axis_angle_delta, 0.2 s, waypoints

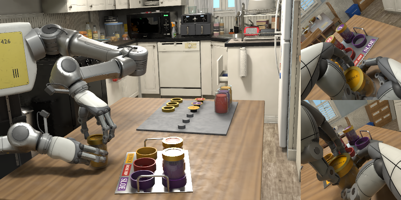R 615 168 44, -12 88 -47, 99 14 0, 52, tips 13 18 134, 25 86 135, 6 86 135, -11 47 60. L 616 170 96, 0 -1 -100, -86 -50 0, 60, tips 12 -12 134, 26 -89 136, 7 -88 135, -11 -44 71. Base. Camera 1614 -246 484, -82 51 -25, 54 84 -6

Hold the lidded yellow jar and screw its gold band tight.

right position: 0.0 0.0 0.0; rotation: -0.80 0.58 -0.18 0.1; gripper: 3.8; thumb: 0.3 4.2 -1.4; index: -0.1 -2.4 -0.5; middle: 0.0 -2.1 -0.6; ring: 0.0 0.0 0.0
left position: -0.1 0.0 0.0; rotation: 0.34 0.02 0.94 1.6; gripper: 5.5; thumb: 0.0 -0.1 0.0; index: 0.0 0.4 0.0; middle: 0.0 0.2 0.0; ring: 0.0 0.0 -0.1
